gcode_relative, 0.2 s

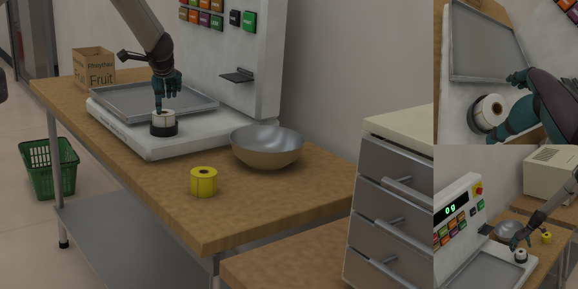R 532 -325 1014, 12 2 -99, 98 17 12, 96, tips 15 -12 123, 21 106 124, 4 106 125, -13 107 122, -28 104 102. Camera -848 -797 1474, 90 20 -38, 23 -97 2

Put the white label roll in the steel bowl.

G91 G1 X-0.3 Y0.5 Z0.9
